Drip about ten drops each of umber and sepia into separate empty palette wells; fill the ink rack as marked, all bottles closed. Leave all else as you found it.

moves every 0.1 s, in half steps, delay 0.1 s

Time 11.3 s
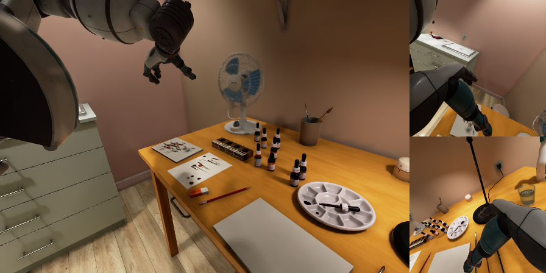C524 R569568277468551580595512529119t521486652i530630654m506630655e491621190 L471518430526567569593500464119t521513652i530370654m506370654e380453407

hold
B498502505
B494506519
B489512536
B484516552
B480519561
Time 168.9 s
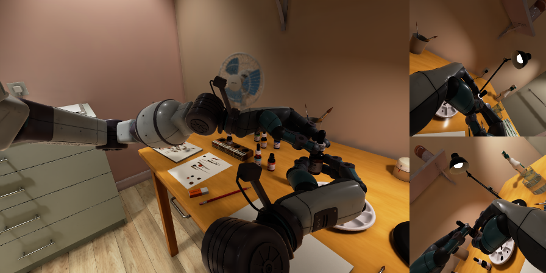C524 R552555332533504594595500467018t521537652i531576655m508576654e468624209 L553546335553527420417500445002t522457652i524425655m509445579e406567419

hold
hold
Rt506538485m500482492 L502502501500504500500t504473490i506531487
Rt506535487i499477491m500484493 L502502501502508501500t501492498i501510497
Rt506533488i499478491m500485493 L501502503501508503500t500501500i500499500
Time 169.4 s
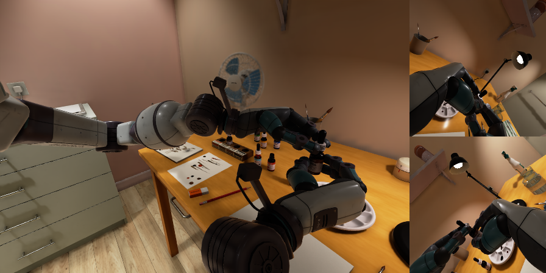C524 R552556332533505594594501467019t521537653i531576655m508575654e468624209 L553546335553527419416500445003t522458652i524425655m509445579e406568418

Rt505533488
Rt505532489i497480492m499486494 L500502500502500501500i500499500
Rm499487494 L500500500504500502500t500500499i500499500
Rt504532489 L501498498507502504500t500502500i500497500
R499500502 L503498499512504507500t499507500i499493499m500500502
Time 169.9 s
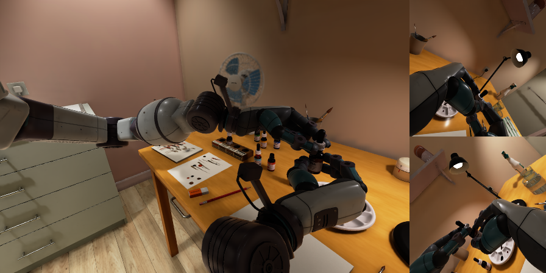C524 R552555332533504594594501467019t522536653i534575654m509575654e468624210 L553546335550529419415500447007t523461652i523422656m509445579e406565420

R500502500500498500500 L504494497524508515500t499510500i499493499m500501509
R502502501500496500500t504531489i496482493m498488495 L504490497538512523500t499509500m500501508
R503502499500494500500 L505486496549514527500t500503501i500498500m500500507
R504504497500492500500i497482493 L506486494556518528500t500499501m500498504e574384522
R504506497500490500500 L506486494556524526500i500501500m500500503e578386511
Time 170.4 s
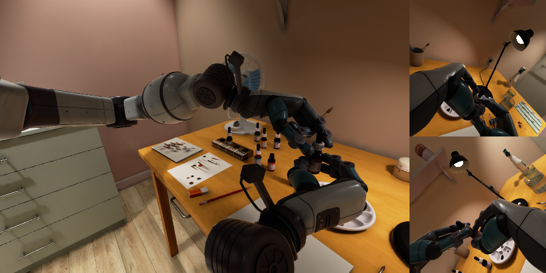C524 R552556333530504595595501470019t521536653i532575654m508575654e470623208 L553546335535561429410500455020t522470653i523415655m509445588e416547427

R503506499500486500500 L507486492557532521500m500500503e577396501
R503508499500484500500 L507490492553546515500e570410492
R505508498500482500500 L509492491551556511500m499500502
R505508498500482500500 L507492492550562504500m499500502
R505510498500482500500 L506494489548564499500
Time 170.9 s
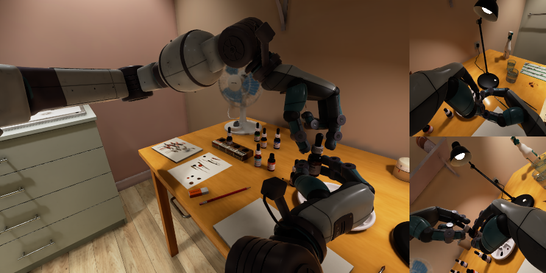C524 R553558333516504599599501484019t521536653i534574654m508575654e478619197 L554545334503592461400501494018t522468653i523416655m509445591e435521426

R504508497500480500500 L503498490542572493500
R503508499500480500500e557456440 L500500491533580490500e534482484
R504510500500480500500e555454445 L501502494523584487500e525498486
R504508500498482499500e551456452 L500504496517586484500
R504508500498482499500 L499506497511586488500e536538476
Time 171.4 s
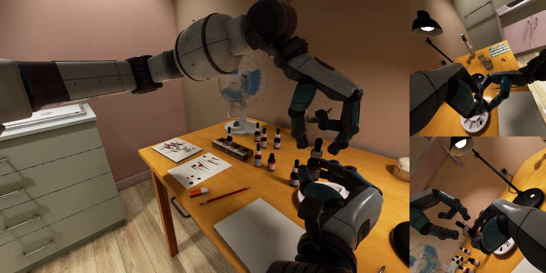C524 R553560333499504600600501501019t521536653i534574654m508575654e491609182 L554545333497600495421501561017t522469653i523416655m508445592e446514422

R504508502500482500500 L501508498506586494500e549560463
R504508500500484500500 L503510499501588498500
R504508500500484500500 L503512499500592500500
R504508500500484500500 L501510498500598500500e576504443
R503506499500486500500 L501508498500600500500e578482440
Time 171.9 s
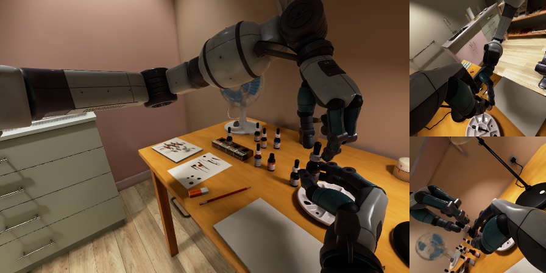C524 R553562333484504599599500516019t521536653i534574654m508575654e503598173 L554547333501600499492501600017t522469653i523416655m508445592e459525413

R504506497500488500500 L503508499503600499500e578474435
R503504499500490500500 L501506498503598499500e571446440
R501506498 L501506498502596501500e560408448
R501502498500496500500 L500502500503590499500e551384452
L499502502504576500500e538392455
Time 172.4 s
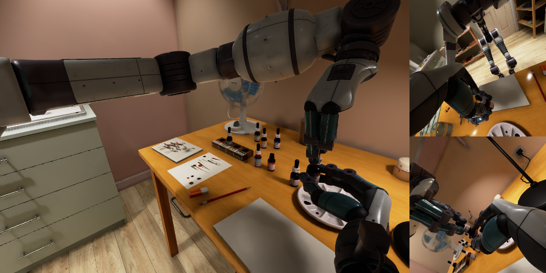C524 R553564333475504597597501525019t521536653i534574654m508575654e510590168 L554549333501600497574502568017t522469653i523416655m508445592e477513398

L499500502504554500500e523418465
L501500503503534499500e515448476
R499502502 L499502502502516501500
hold
hold
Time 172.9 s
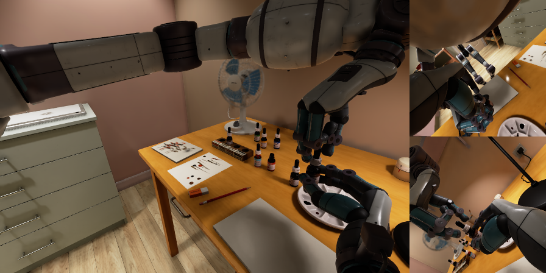C524 R553564333475504597597501525019t521536653i534574654m508575654e511589167 L554549333500600499593501536017t522469653i523416655m508445592e483496390

hold
L500496500500496500500t499497500i500502500e497486501
L502494501500492500500t499494500i500505500e495476502
hold
Lt500495500i500505500
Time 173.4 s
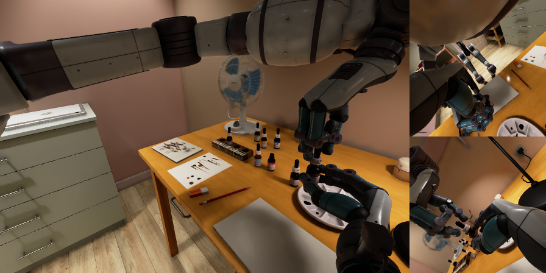C524 R553564333475504597597501525019t521536653i534574654m508575654e511589167 L554548333500600499592501540013t521465654i523418655m508445592e483493390

Lt500495500i500505500
Lt500495500i500505500
Lt500495500i501505500
Lt500495500i501505500
Lt500495500i501505500
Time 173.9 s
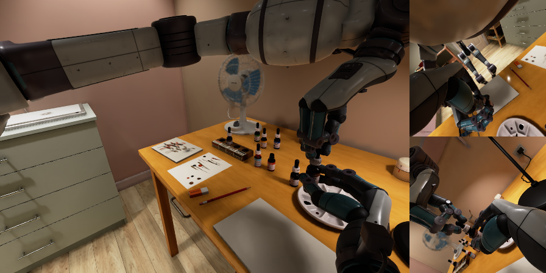C524 R553564333475504597597501525019t521536653i534574654m508575654e511589167 L554548333500600499592501540002t521458654i524426655m508445592e483492390

L500500500500496500500t500499500i500505500
L501500498500486500500t500496499i500504499e492488507
L500500500500474500500t501489496i501509496m501500497
L500498500500452500500t502483494i503514494m501500496e475492530
L500500500500432500500t502483494i502515494e461508547
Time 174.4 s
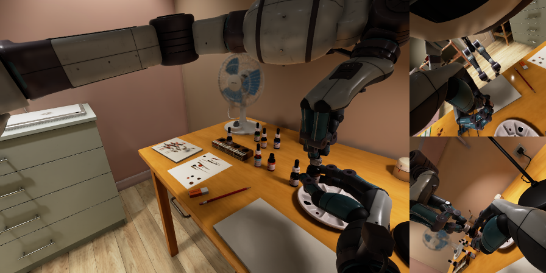C524 R553564333475503597597501525019t521536653i534574654m508575654e511589167 L554548333500600499585501553000t521455653i524429655m508445591e481491392

R499500502 L500498500499416502500i502515495m500500496
L500498500497406501500m500500496e433504569
L498500499497402501500m500500496
L498498499498400499500t503486495m500500496e416478568
L498498499498400499500
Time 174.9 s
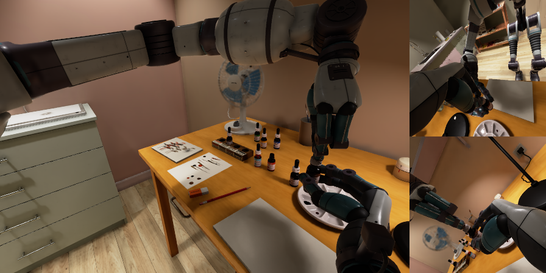C524 R553564333474504597597501526019t521536653i534574654m508575654e511589167 L554549333499600500520500598000t520453652i524430654m509445585e467491407

L498498499498402499500m500500496e418446547
L499498502498410499500
L498498499496418498500m500500496e441414512
L498500499496426498500
L498498499498434499500
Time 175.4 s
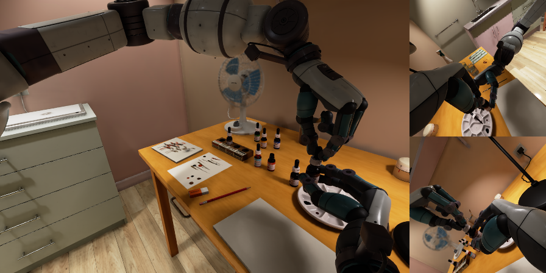C524 R553564333474503597597501526019t521536653i534574654m508575654e511589167 L554549333499600499441500580000t520453652i524430654m509445580e448475416

L498500499500440500500
L499500497501442498500e491372436
L499500497501448498500
L498498499502452501500e502394424
L497500501502454501500t505485495m500499500e504434446
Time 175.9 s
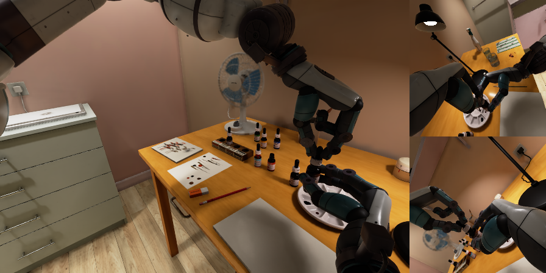C524 R553564333474503597597501526019t521536653i534574654m508575654e511589167 L554548333500600498408500539000t520453652i524430654m509445579e444446404

L499500502502454501500e505476478
L497502501502446501500e511516506
L497500501502436501500e520544522
L500500500502430501500e531540510
L499498497502420501500
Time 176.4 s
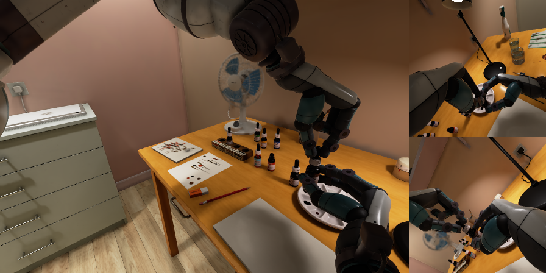C524 R553564333474504597597500526019t521536653i534574654m508575654e511589167 L554548334500600498401499489000t520453652i524430654m509444579e446443401

L500498496504412502500e560502455
L500498496504408502500e573536466
L499500497503406504500e580566477
L500500500503404504500e585576473
L500500500503402504500e580556457
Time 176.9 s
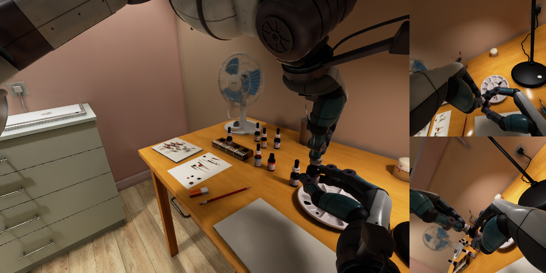C524 R553564333475504597597500525019t521536653i534574654m508575654e511589167 L554548334501600498440498420000t520454653i524430654m509444579e461452395

L500500496503402504500
L499498493503402504500e562502427
L500500496502408505500
L501498498502418505500e542512452
L502500501502436505500e528502461
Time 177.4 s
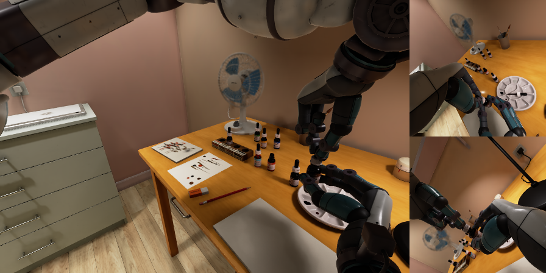C524 R553564332475504597597501525019t521536653i534574654m508575654e511589167 L554548333501600498524498403000t521454653i524430654m509444579e478460382

R499500502498500499500 L500500500501458503500e515482463
L499500497502478501500
Le502490488
hold
Lt505485495
